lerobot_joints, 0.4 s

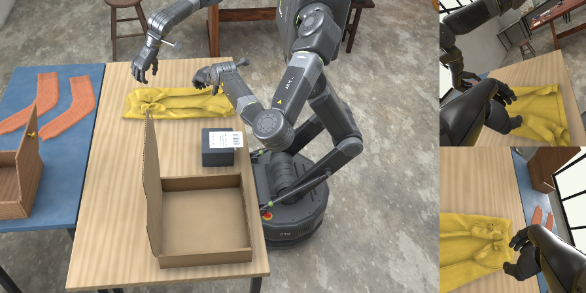R joints 67 17 -74 76 50 -70 9, 559 -35 118, 0 -29 -96, 71 67 -20, 32, tips 15 23 124, 21 71 125, 4 70 125, -13 72 122, -28 73 109. L joints 46 51 -72 127 52 -44 17, 330 52 117, 0 -21 -98, -52 84 -18, 32, tips 15 -23 124, 21 -71 125, 4 -71 125, -12 -72 122, -27 -73 110. Torso joints 361. Base. Camera 376 1269 1088, -5 -69 -73, -100 7 0
{"right_j1.pos": 67.1, "right_j2.pos": 16.6, "right_j3.pos": -73.5, "right_j4.pos": 75.9, "right_j5.pos": 50.3, "right_j6.pos": -70.4, "right_j7.pos": 9.2, "right_grip.pos": 34, "right_thumb_x.pos": 15.0, "right_thumb_y.pos": 23.4, "right_thumb_z.pos": 124.3, "right_index_x.pos": 21.0, "right_index_y.pos": 70.9, "right_index_z.pos": 125.5, "right_middle_x.pos": 4.0, "right_middle_y.pos": 70.3, "right_middle_z.pos": 125.2, "right_ring_x.pos": -12.9, "right_ring_y.pos": 71.6, "right_ring_z.pos": 121.7, "right_little_x.pos": -27.7, "right_little_y.pos": 73.3, "right_little_z.pos": 109.2, "left_j1.pos": 45.9, "left_j2.pos": 51.4, "left_j3.pos": -72.2, "left_j4.pos": 126.8, "left_j5.pos": 52.0, "left_j6.pos": -43.7, "left_j7.pos": 16.5, "left_grip.pos": 33, "left_thumb_x.pos": 15.0, "left_thumb_y.pos": -23.4, "left_thumb_z.pos": 124.3, "left_index_x.pos": 21.1, "left_index_y.pos": -70.6, "left_index_z.pos": 125.3, "left_middle_x.pos": 4.2, "left_middle_y.pos": -70.6, "left_middle_z.pos": 125.2, "left_ring_x.pos": -12.3, "left_ring_y.pos": -71.5, "left_ring_z.pos": 122.0, "left_little_x.pos": -27.5, "left_little_y.pos": -73.0, "left_little_z.pos": 109.6, "t1.pos": 360.8, "forward.pos": 0.0, "left.pos": 0.0, "turn_left.pos": 0.0}

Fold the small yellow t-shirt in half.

{"right_j1.pos": 65.2, "right_j2.pos": 19.8, "right_j3.pos": -70.8, "right_j4.pos": 77.0, "right_j5.pos": 50.5, "right_j6.pos": -68.1, "right_j7.pos": 12.8, "right_grip.pos": 36, "right_thumb_x.pos": 15.1, "right_thumb_y.pos": 22.1, "right_thumb_z.pos": 124.2, "right_index_x.pos": 21.0, "right_index_y.pos": 72.3, "right_index_z.pos": 125.4, "right_middle_x.pos": 4.1, "right_middle_y.pos": 71.4, "right_middle_z.pos": 125.2, "right_ring_x.pos": -12.9, "right_ring_y.pos": 72.9, "right_ring_z.pos": 121.7, "right_little_x.pos": -27.7, "right_little_y.pos": 74.5, "right_little_z.pos": 109.1, "left_j1.pos": 50.1, "left_j2.pos": 49.7, "left_j3.pos": -71.4, "left_j4.pos": 118.5, "left_j5.pos": 59.3, "left_j6.pos": -44.6, "left_j7.pos": 12.6, "left_grip.pos": 37, "left_thumb_x.pos": 15.1, "left_thumb_y.pos": -22.2, "left_thumb_z.pos": 124.3, "left_index_x.pos": 21.1, "left_index_y.pos": -71.9, "left_index_z.pos": 125.3, "left_middle_x.pos": 4.2, "left_middle_y.pos": -71.6, "left_middle_z.pos": 125.1, "left_ring_x.pos": -12.3, "left_ring_y.pos": -72.8, "left_ring_z.pos": 121.9, "left_little_x.pos": -27.5, "left_little_y.pos": -74.1, "left_little_z.pos": 109.5, "t1.pos": 360.8, "forward.pos": 0.0, "left.pos": 0.0, "turn_left.pos": 0.0}
